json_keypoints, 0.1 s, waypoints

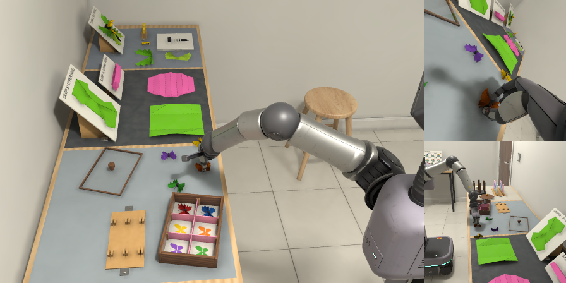R 470 -493 15, 0 -2 -100, 6 -100 2, 11, tips 13 23 104, 13 56 105, 6 37 62, -8 34 55. Base. Camera 581 590 982, -10 -78 -62, -99 10 3
{"arm": {"points": [470.4, -490.2, 134.7, 469.0, -477.7, 14.4, 470.9, -508.4, 15.1], "thumb": [12.7, 23.0, 104.2], "index": [13.0, 56.2, 105.3], "middle": [5.5, 36.5, 62.5], "ring": [-8.4, 33.9, 55.2]}, "base": [0.0, 0.0, 0.000]}

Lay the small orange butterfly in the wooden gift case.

{"arm": {"points": [469.6, -490.9, 135.4, 469.1, -481.7, 15.2, 470.7, -504.3, 15.6], "thumb": [12.8, 28.5, 104.2], "index": [13.5, 49.1, 105.4], "middle": [5.5, 36.5, 61.9], "ring": [-8.3, 33.9, 55.3]}}
